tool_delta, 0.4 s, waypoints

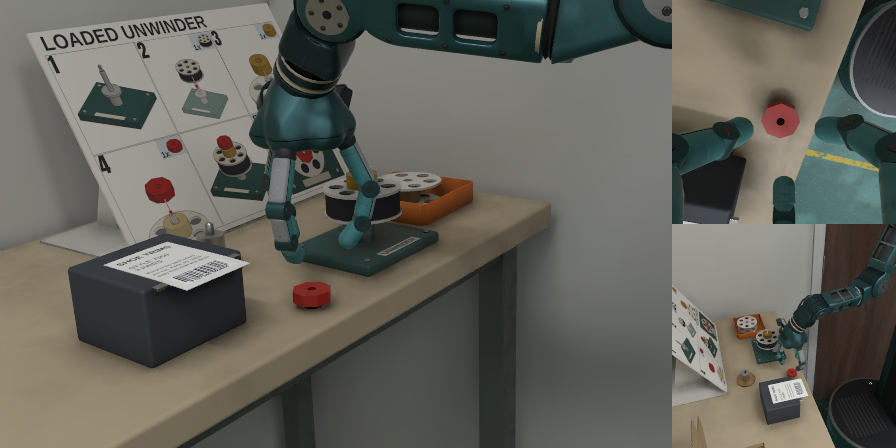R -39 272 821, 1 100 0, 59 0 -80, 54, tips 0 -35 153, 31 18 153, -31 18 152. Base. Camera 346, -2 30 95, 100 5 0

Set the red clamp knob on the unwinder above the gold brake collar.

R500495555500499490501t500499500i500500500m500501500 B500500500
